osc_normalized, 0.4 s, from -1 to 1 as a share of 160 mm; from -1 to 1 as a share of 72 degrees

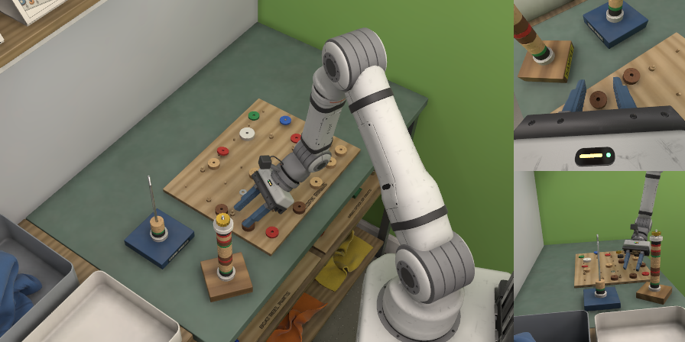R 467 -233 861, 63 43 -64, 57 -82 1, 43. Base. Camera 242 740 2175, 13 -64 -76, -98 -20 0

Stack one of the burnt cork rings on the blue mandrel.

[-0.056, -0.014, -0.009, 0.000, 0.000, 0.000, 0.22, 0.000, 0.000, 0.000]
